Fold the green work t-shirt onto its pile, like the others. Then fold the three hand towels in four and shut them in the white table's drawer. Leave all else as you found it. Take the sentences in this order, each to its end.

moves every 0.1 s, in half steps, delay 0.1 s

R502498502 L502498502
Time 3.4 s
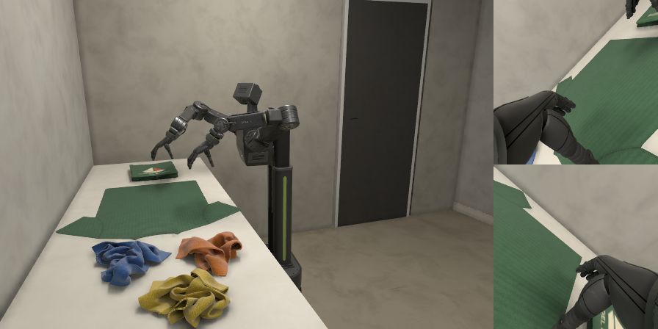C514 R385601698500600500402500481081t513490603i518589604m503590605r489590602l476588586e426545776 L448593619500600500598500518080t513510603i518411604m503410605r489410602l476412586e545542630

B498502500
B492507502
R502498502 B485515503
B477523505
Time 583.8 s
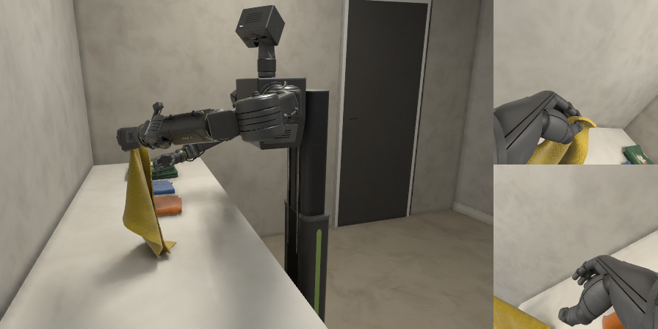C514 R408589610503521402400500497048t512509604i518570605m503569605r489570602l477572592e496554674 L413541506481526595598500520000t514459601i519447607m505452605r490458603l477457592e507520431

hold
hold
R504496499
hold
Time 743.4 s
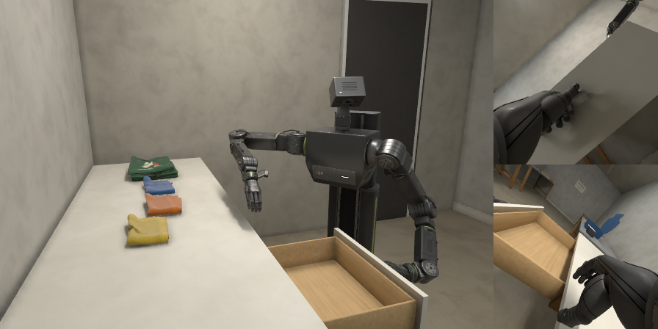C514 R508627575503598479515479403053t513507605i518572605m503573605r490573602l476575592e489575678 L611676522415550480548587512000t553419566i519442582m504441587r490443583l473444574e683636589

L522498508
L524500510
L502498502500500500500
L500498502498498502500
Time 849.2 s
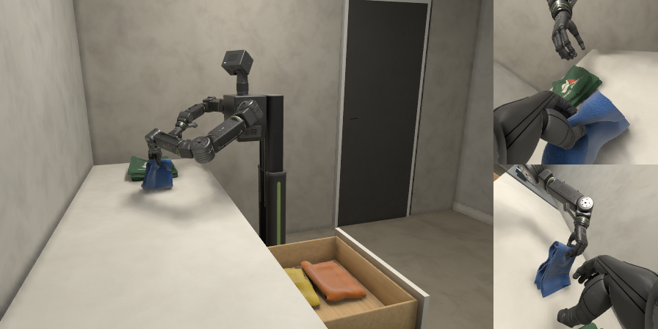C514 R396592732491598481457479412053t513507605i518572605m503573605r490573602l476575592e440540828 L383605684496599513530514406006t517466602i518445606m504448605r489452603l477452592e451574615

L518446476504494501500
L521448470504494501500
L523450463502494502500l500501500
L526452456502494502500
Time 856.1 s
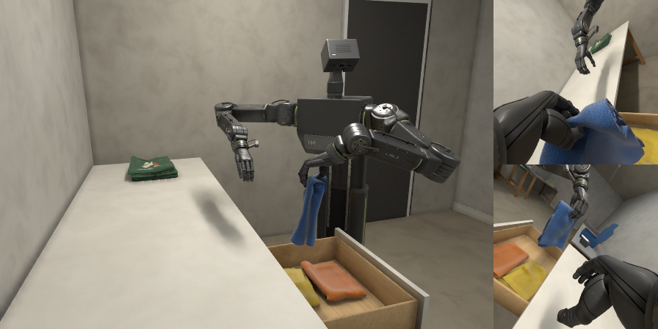C514 R502592561504598480523479405053t513507605i518572605m503573605r490573602l476575592e473540665 L551580504481598509588521458006t512466602i520447606m504447606r488452603l477453592e645565504

B497520515
B499513509
hold
hold
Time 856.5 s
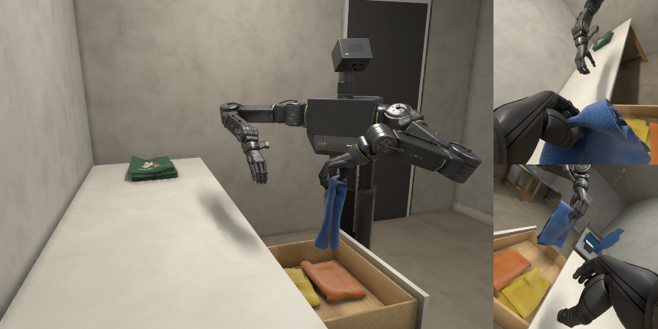C514 R512592554505598480527479406053t513507605i518572605m503573605r490573602l476575592e479540655 L563580499481598508590521461006t512466602i520447606m504447606r488452603l477453592e658565502

hold
L501498504
hold
hold
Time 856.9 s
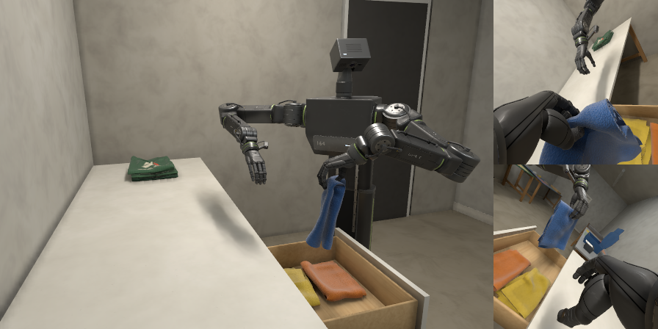C514 R511592555506598480527479406053t513507605i518572605m503573605r490573602l476575592e480540655 L562580499481598508590520461006t512466602i520447606m504447606r488452603l477453592e659565502

hold
hold
hold
hold
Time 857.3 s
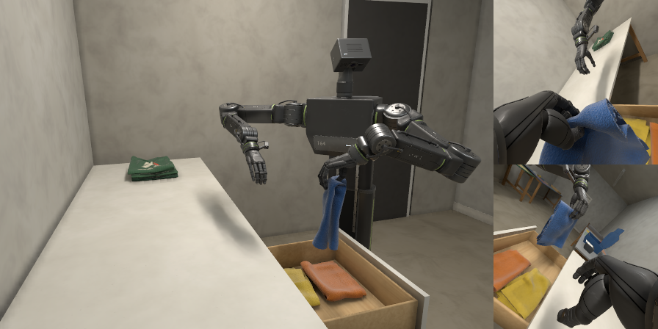C514 R511592554505598480527479406053t513507605i518572605m503573605r490573602l476575592e480540655 L562580499481598508590521461006t512466602i520447606m504447606r488452603l477453592e659565502

hold
hold
hold
hold
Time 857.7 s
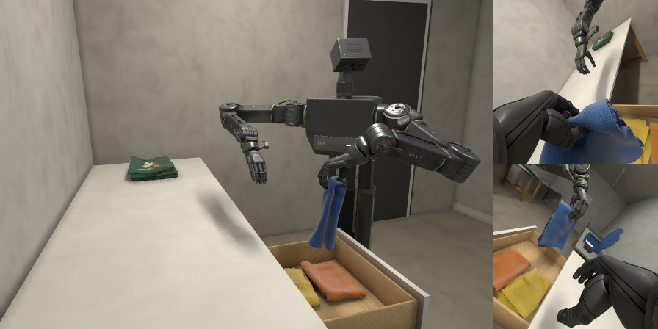C514 R511592554505598480527479406053t513507605i518572605m503573605r490573602l476575592e480540655 L562580499481598508590521461006t512466602i520447606m504447606r488452603l477453592e659565502

hold
hold
hold
hold
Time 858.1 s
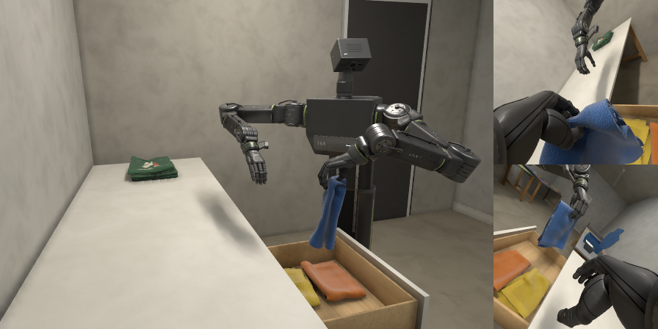C514 R511592554505598480527479406053t513507605i518572605m503573605r490573602l476575592e480540655 L562580499481598508590521461006t512466602i520447606m504447606r488452603l477453592e659565502

hold
hold
hold
hold
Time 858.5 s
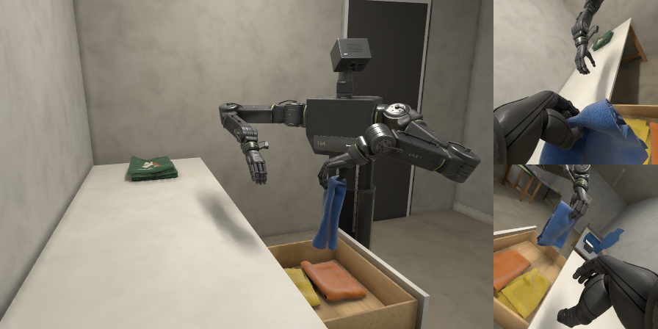C514 R511592554505598480527479406053t513507605i518572605m503573605r490573602l476575592e480540655 L562580499481598508590521461006t512466602i520447606m504447606r488452603l477453592e659565502

hold
hold
hold
hold
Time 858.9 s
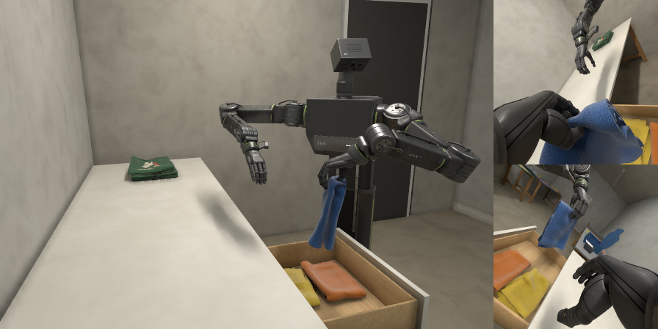C514 R511592554505598480527479406053t513507605i518572605m503573605r490573602l476575592e480540655 L562580499481598508590521461006t512466602i520447606m504447606r488452603l477453592e659565502

hold
hold
hold
hold
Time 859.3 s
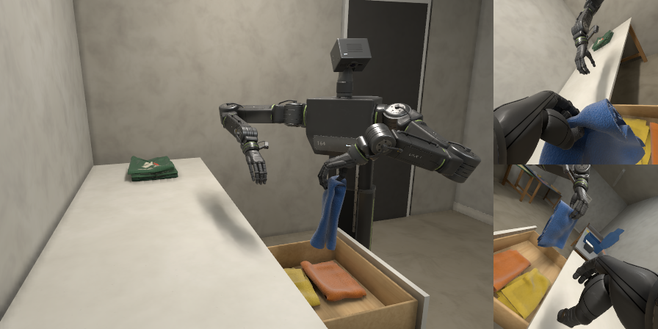C514 R511592554505598480527479406053t513507605i518572605m503573605r490573602l476575592e480540655 L562580499481598508590521461006t512466602i520447606m504447606r488452603l477453592e659565502

hold
hold
hold
hold
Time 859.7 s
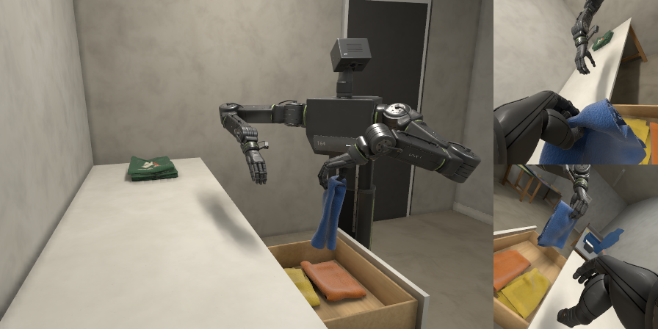C514 R511592554505598480527479406053t513507605i518572605m503573605r490573602l476575592e480540655 L562580499481598508590521461006t512466602i520447606m504447606r488452603l477453592e659565502

hold
hold
hold
hold
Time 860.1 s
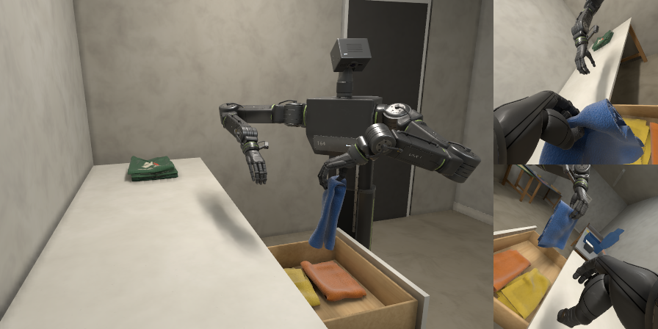C514 R511592554505598480527479406053t513507605i518572605m503573605r490573602l476575592e480540655 L562580499481598508590521461006t512466602i520447606m504447606r488452603l477453592e659565502

hold
hold
hold
hold
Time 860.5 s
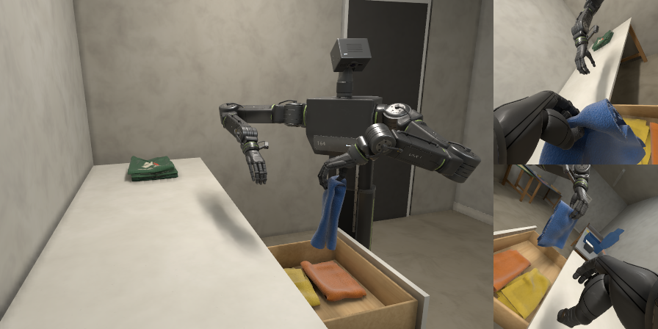C514 R511592554505598480527479406053t513507605i518572605m503573605r490573602l476575592e480540655 L562580499481598508590521461006t512466602i520447606m504447606r488452603l477453592e659565502

hold
hold
hold
hold
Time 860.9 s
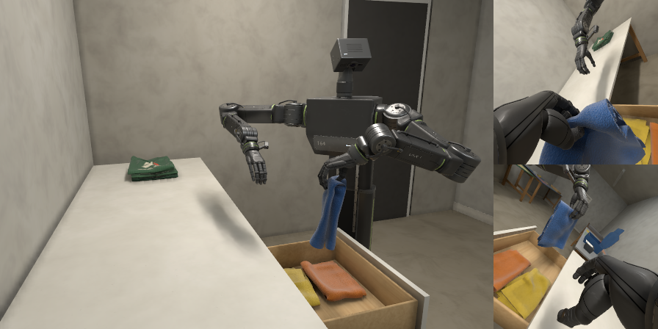C514 R511592554505598480527479406053t513507605i518572605m503573605r490573602l476575592e480540655 L562580499481598508590521461006t512466602i520447606m504447606r488452603l477453592e659565502

hold
hold
hold
hold
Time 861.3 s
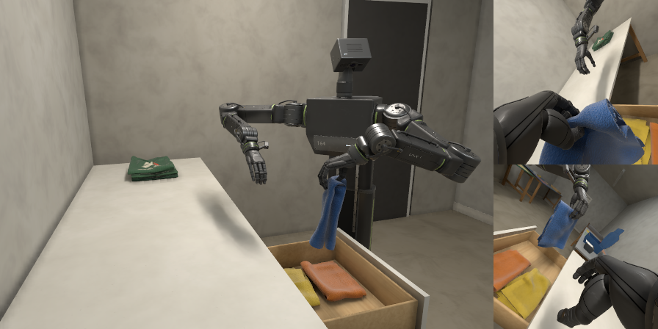C514 R511592554505598480527479406053t513507605i518572605m503573605r490573602l476575592e480540655 L562580499481598508590521461006t512466602i520447606m504447606r488452603l477453592e659565502

hold
hold
hold
hold
hold
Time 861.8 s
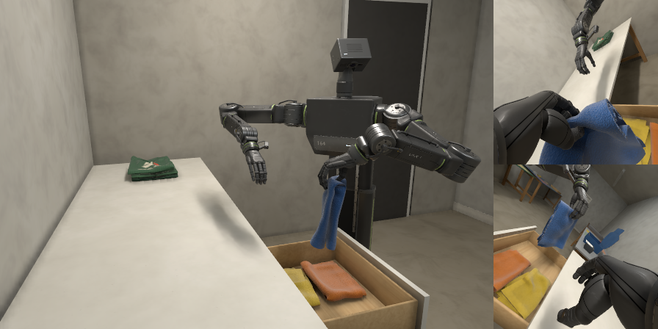C514 R511592554505598480527479406053t513507605i518572605m503573605r490573602l476575592e480540655 L562580499481598508590521461006t512466602i520447606m504447606r488452603l477453592e659565502

hold
L501500494500496500500
L499500486500492500500
L495504473500486502500
L493506463500482502500
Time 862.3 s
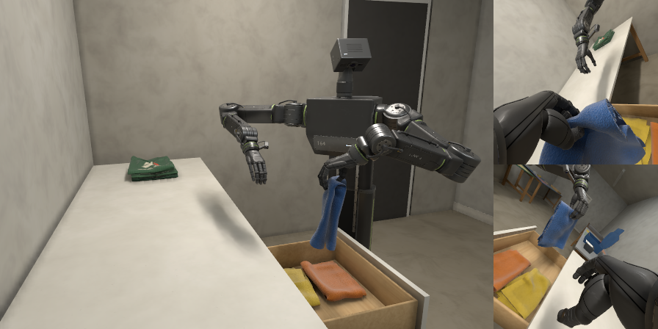C514 R511592554505598480527479406053t513507605i518572605m503573605r490573602l476575592e480540655 L562580498481598508590520463006t512466602i520447606m504447606r488452603l477453592e659565502

L489512453500476502500
L488516447500472502500
L487520443498468502500
L485524444498468502500
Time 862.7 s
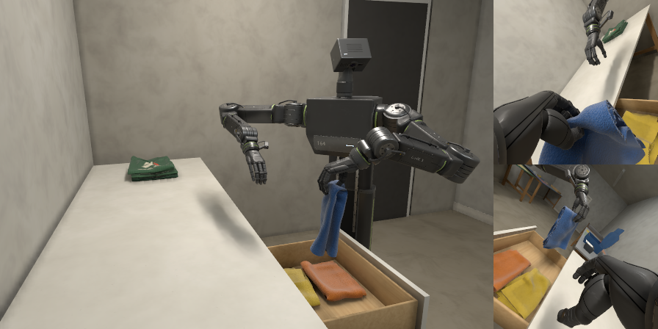C514 R511592554505598480527479406053t513507605i518572605m503573605r490573602l476575592e480540655 L561582492480598507594521472006t512466602i520447606m504447606r488452603l477453592e658565502

L486526448498466502500
L485530452500466502500l500501500
L485534456498468502500
L486538460498468502500
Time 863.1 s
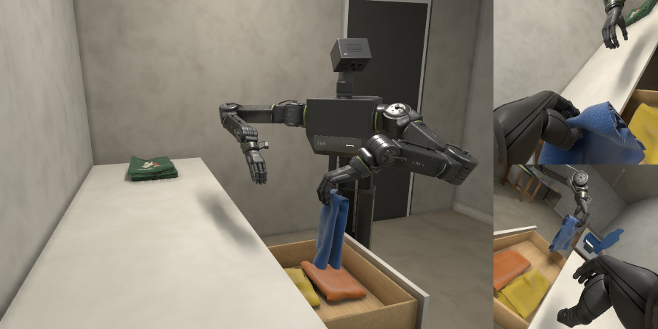C514 R511592554505598480527479406053t513507605i518572605m503573605r490573602l476575592e480540655 L557587482478598502597522492006t511466602i520447606m504447606r488452603l477453592e657567502

L487544462498470502500r502508497
L487550464498470502500
L488556468498470502500m500514494
L486560472498470502500
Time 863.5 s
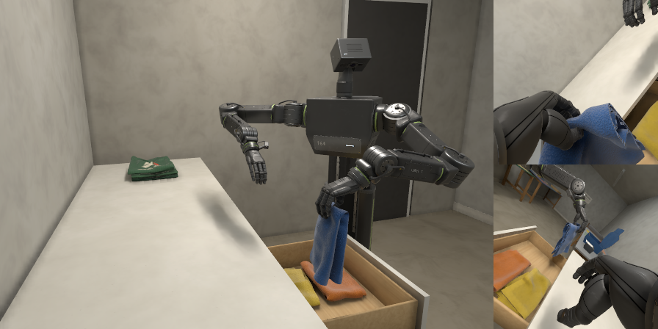C514 R511592554505598480527479406053t513507605i518572605m503573605r490573602l476575592e480540655 L555593475477597499597523507006t510466602i520448606m504447606r489451603l477453592e655570503

L486562478498472502500t508466479i496524489
L485560485498474502500
L484562489498482502500m502514494
L482562493499490504500t509465478
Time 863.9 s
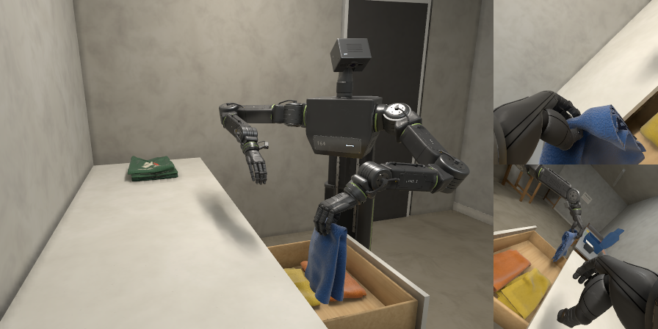C514 R511592554505598480527479406053t513507605i518572605m503573605r490573602l476575592e480540655 L552604470477597494594524524006t509467603i520448606m502447606r489451603l477453592e653574505

L483562495
L483562497e477520508
L485562497499500504500
L485564497497500505500
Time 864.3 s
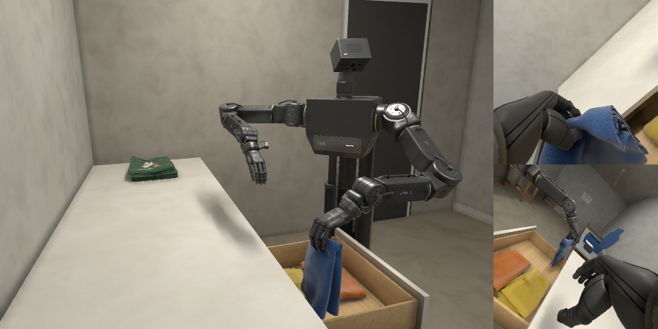C514 R511592554505598480527479406053t513507605i518572605m503573605r490573602l476575592e480540655 L549614469476597493593525528006t509467603i521449606m503447606r489451603l477453592e650579507

L489566498497500505500
L492566500
L500560502499498504500
L511552504
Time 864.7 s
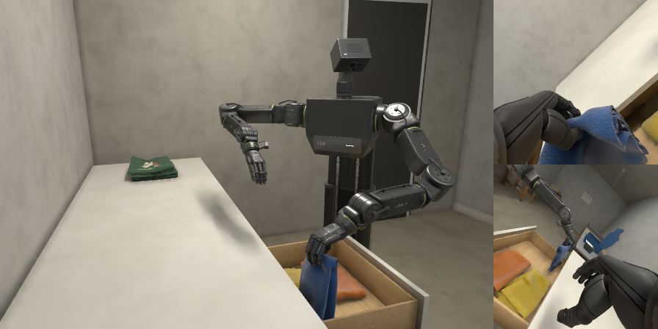C514 R511592554505598480527479406053t513507605i518572605m503573605r490573602l476575592e480540655 L546626468474596492592528527006t509467603i521448606m503447606r489451603l477453592e646583509

L532546510
L550540515
L556538518500500500500
L556538518500500498500
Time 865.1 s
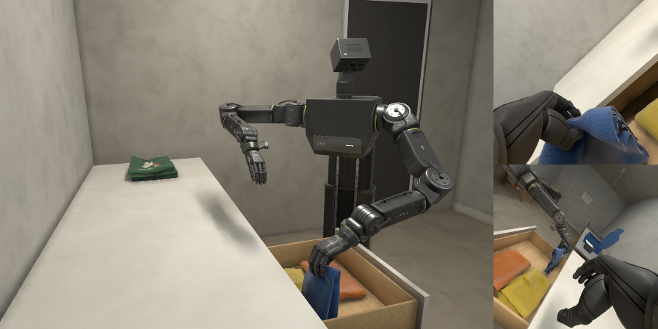C514 R511592554506598480527479406053t513507605i518572605m503573605r490573602l476575592e480540655 L550635469472596492592529528006t509467602i521448606m503447606r489451603l477453592e649586511

L554538516501500496500
L552540516
L550540517501500496500
L550542517501500496500
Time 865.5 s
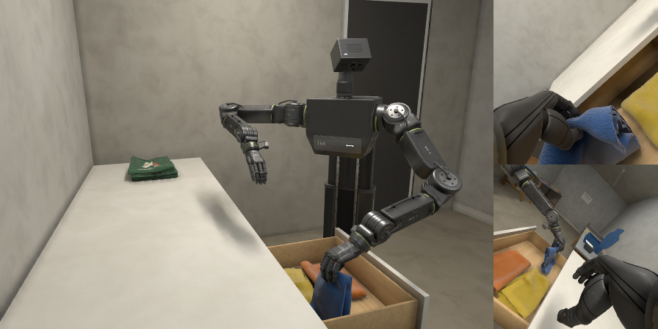C514 R511592554505598480527479406053t513507605i518572605m503573605r490573602l476575592e480540655 L559641472474596492592527528006t509467603i521448606m503447606r489451603l477453592e656587514

L548542517503500493500
L548544515502500491500
L548544515504500487500
L548544515505500485500
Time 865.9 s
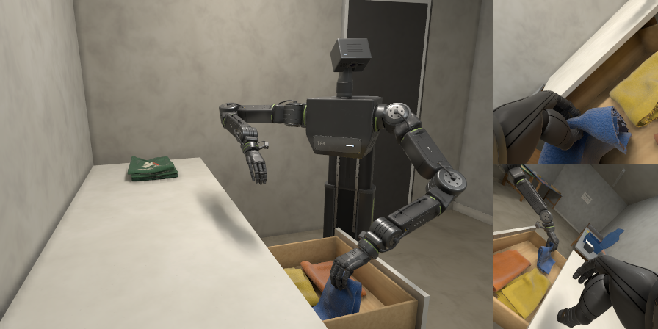C514 R511592554505598480527479406053t513507605i518572605m503573605r490573602l476575592e480540655 L567649474477597493593524528006t509467603i521449606m503447606r489451603l477453592e661587516

L545544514505500485500
L545544514505498485500
L546544516505498483500
L546544516505500483500l499501500
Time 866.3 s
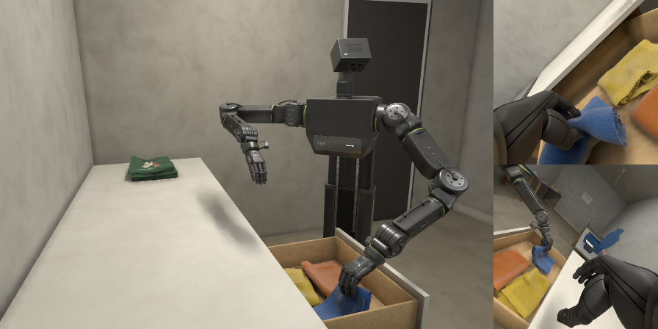C514 R511592554505598480527479406053t513507605i518572605m503573605r490573602l476575592e480540655 L575656477485599496595515528006t509467603i520449606m503448606r489451603l477453592e663588517

L545544514504500481500
L543542514506500480500i496523489m501514494
L539538513506500480500l500501500
L535534512505500483500
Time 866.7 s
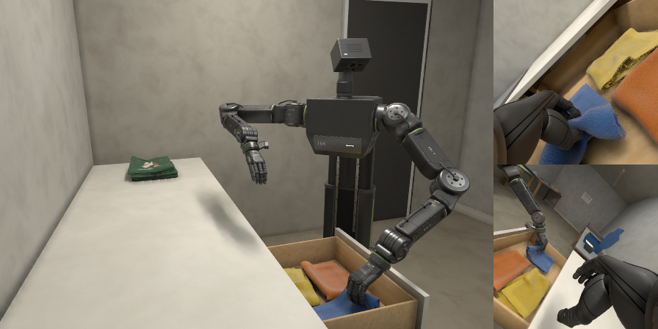C514 R511592554505598480527479406053t513507605i518572605m503573605r490573602l476575592e480540655 L581663479494600498596506529006t509468603i520449606m503448606r489452603l477453592e664588518

L526526509504500487500t509463477
L520518506502500491500
L513510504
L507504503i498524489
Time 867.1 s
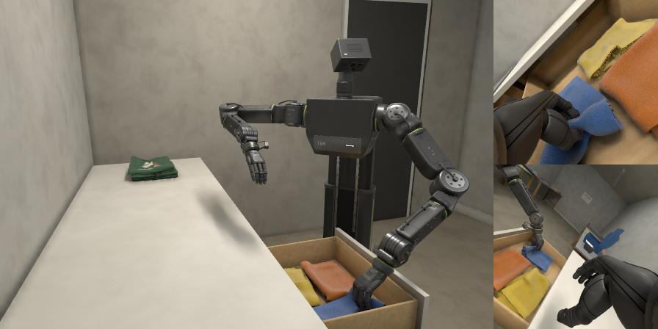C514 R511592554505598480527479406053t513507605i518572605m503573605r490573602l476575592e480540655 L587669480504600501596496528007t509468603i519449606m503449606r489452603l477454592e664589518

L502500502500500498500
hold
hold
hold
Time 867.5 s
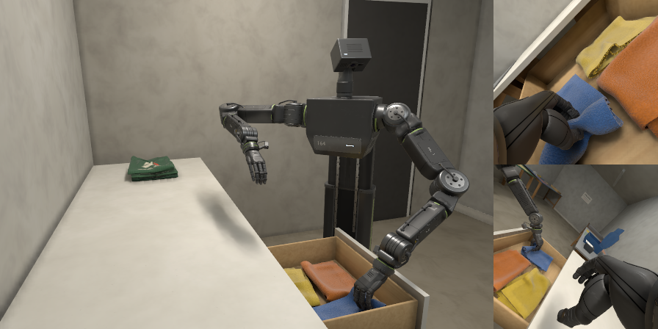C514 R511592554505598480527479406053t513507605i518572605m503573605r490573602l476575592e480540655 L588670481505600501596495528007t509468603i518449606m503449606r489452603l477454592e664589518

L502500502
L504506501500498500500
L509514502
L509518502t508465480i498523490r501507497
L507514503t506478491i499515495m500509497r501504498l500499500
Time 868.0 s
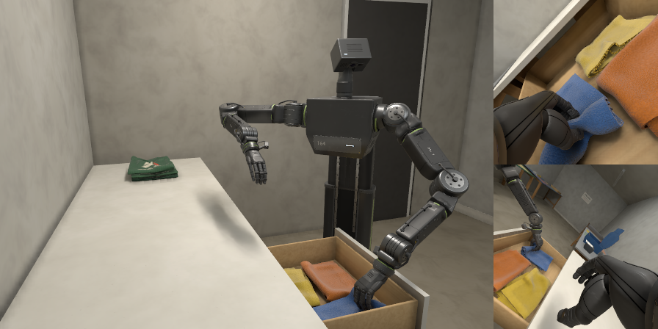C514 R511592554505598480527479406053t513507605i518572605m503573605r490573602l476575592e480540655 L589670481505600501596495529007t509468603i518449606m503449606r489452603l477454592e664589519

L504510501t504497499i499503498m500502499r500497499l500495500
Lt503504501i498499499m500500499r500496499l499493500
Lt503505501i498498499m500498499r500494499l500493500
L500502502t501504500i499498499m501497499r500493500l500494500
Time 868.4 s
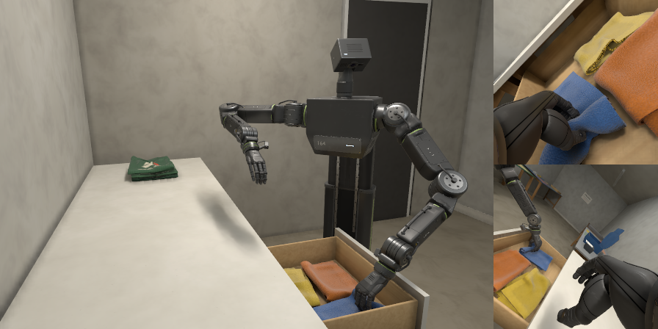C514 R511592554505598480527479406053t513507605i518572605m503573605r490573602l476575592e480540654 L589673481505600502596495529011t512472604i519447606m503448606r489451602l477451592e664590519

Lt500503499i499497499m501496499l500494500
Lt500504498i500495499m501494499r500495500l500494500
L500500502500500502500i500495500
Lt500506499i500494500m500492500r500495500l500494500
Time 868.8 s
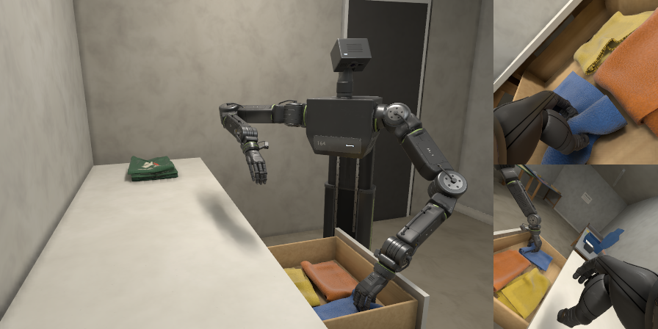C514 R511592554505598480527479406053t513507605i518572605m503573605r490573602l476575592e480540654 L589673481505600501596495529022t513479605i517444605m504444605r489443602l477443592e664590519

L500500500t500505500i500495500m500492500r500494500l500494500
Lt500505501i500495501m499492501r500494500l500493500
L502500500t500505501i501494501r500494500l500493500
Lt500505501i500494501r500495500
